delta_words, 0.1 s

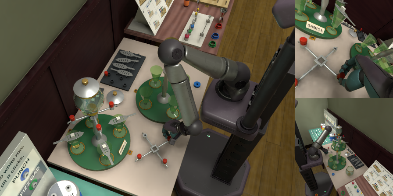R 136 1280 690, 2 100 -4, -68 4 73, 11, tips 14 32 124, 24 58 125, 7 58 125, -10 43 56, -22 41 51. Base. Camera 1335, 2 81 59, 100 -2 0

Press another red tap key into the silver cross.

R down 5 close 11t501509498i500496498m500495498r500500500l500500500 B500500500
